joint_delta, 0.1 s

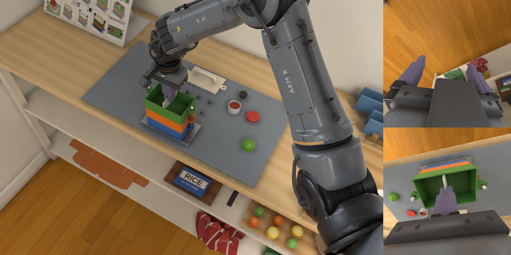R joints -7 134 -63 96 -16 38 -122, 194 -733 1007, 0 0 -100, 66 -75 -1, 2. L joints 20 -6 -56 93 37 -113 21, 385 -75 833, 0 0 -100, 0 -100 0, 94. Torso joints 417. Base. Camera 360 -93 1794, -20 -53 -82, -95 32 2

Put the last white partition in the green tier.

R496493502499501493500498 B500500500
